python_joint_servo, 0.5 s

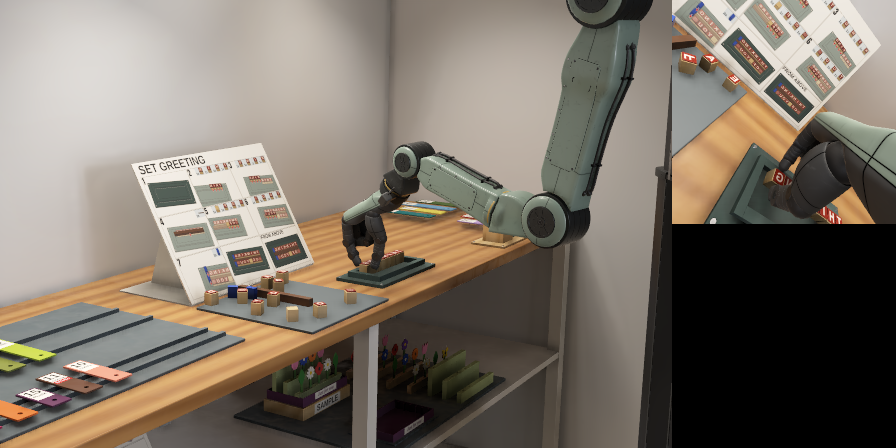R joints 45 6 103 -2 -70 -10, 463 -380 891, -8 -12 -99, 79 -61 1, 11, tips 19 35 149, 20 78 151, 8 50 84, -13 48 77. Torso joints 734. Base. Camera 586 1801 1419, -3 -98 -20, -100 2 1
arm.servo_j([0.786, 0.103, 1.791, -0.040, -1.230, -0.171])
arm.gripper.move(0.011)
arm.move_thumb(0.019, 0.035, 0.149)
arm.move_index(0.020, 0.078, 0.151)
arm.move_middle(0.008, 0.050, 0.084)
arm.move_ring(-0.013, 0.048, 0.077)
torso.move(0.734)
base.move(0.000, 0.000, 0.000)

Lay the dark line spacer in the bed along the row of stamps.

arm.servo_j([0.726, 0.119, 1.841, -0.126, -1.308, -0.037])
arm.gripper.move(0.009)
arm.move_index(0.020, 0.076, 0.151)
arm.move_middle(0.008, 0.051, 0.088)
arm.move_ring(-0.013, 0.049, 0.079)
